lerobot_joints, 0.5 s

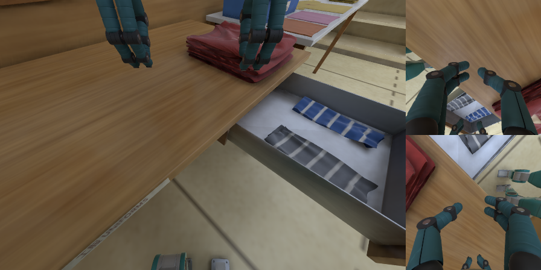R joints 82 41 -67 96 -96 92 67, 454 -84 933, 0 0 -100, -100 -4 0, 40, tips 0 -29 146, 12 28 147, -12 28 147. L joints 86 48 -75 99 -91 85 69, 452 108 934, 0 -1 -100, 100 1 0, 14, tips 0 17 146, 12 -15 147, -12 -15 147. Torso joints 488. Base. Head 0 52. Camera 184 -2 1038, 62 0 -79, 0 -100 0
{"right_j1.pos": 81.8, "right_j2.pos": 41.5, "right_j3.pos": -67.3, "right_j4.pos": 95.6, "right_j5.pos": -95.8, "right_j6.pos": 91.7, "right_j7.pos": 67.3, "right_grip.pos": 32, "right_thumb_x.pos": 0.0, "right_thumb_y.pos": -29.0, "right_thumb_z.pos": 145.6, "right_index_x.pos": 11.5, "right_index_y.pos": 28.4, "right_index_z.pos": 146.7, "right_middle_x.pos": -11.5, "right_middle_y.pos": 27.9, "right_middle_z.pos": 146.5, "left_j1.pos": 85.7, "left_j2.pos": 48.1, "left_j3.pos": -74.6, "left_j4.pos": 99.0, "left_j5.pos": -91.0, "left_j6.pos": 84.8, "left_j7.pos": 69.2, "left_grip.pos": 11, "left_thumb_x.pos": 0.0, "left_thumb_y.pos": 16.5, "left_thumb_z.pos": 145.9, "left_index_x.pos": 11.5, "left_index_y.pos": -15.3, "left_index_z.pos": 147.1, "left_middle_x.pos": -11.5, "left_middle_y.pos": -14.7, "left_middle_z.pos": 146.8, "t1.pos": 488.1, "forward.pos": 0.0, "left.pos": 0.0, "turn_left.pos": 0.0, "pan.pos": -0.1, "tilt.pos": 51.9}

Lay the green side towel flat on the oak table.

{"right_j1.pos": 81.8, "right_j2.pos": 41.5, "right_j3.pos": -67.3, "right_j4.pos": 95.8, "right_j5.pos": -95.8, "right_j6.pos": 91.8, "right_j7.pos": 67.5, "right_grip.pos": 32, "right_thumb_x.pos": 0.0, "right_thumb_y.pos": -29.4, "right_thumb_z.pos": 145.8, "right_index_x.pos": 11.5, "right_index_y.pos": 28.5, "right_index_z.pos": 147.0, "right_middle_x.pos": -11.5, "right_middle_y.pos": 27.7, "right_middle_z.pos": 146.6, "left_j1.pos": 85.7, "left_j2.pos": 48.3, "left_j3.pos": -74.6, "left_j4.pos": 99.4, "left_j5.pos": -91.0, "left_j6.pos": 84.8, "left_j7.pos": 69.3, "left_grip.pos": 11, "left_thumb_x.pos": 0.0, "left_thumb_y.pos": 16.5, "left_thumb_z.pos": 146.0, "left_index_x.pos": 11.5, "left_index_y.pos": -15.9, "left_index_z.pos": 147.0, "left_middle_x.pos": -11.5, "left_middle_y.pos": -14.6, "left_middle_z.pos": 146.8, "t1.pos": 488.1, "forward.pos": -10.6, "left.pos": 41.4, "turn_left.pos": 6.5, "pan.pos": 0.0, "tilt.pos": 51.8}
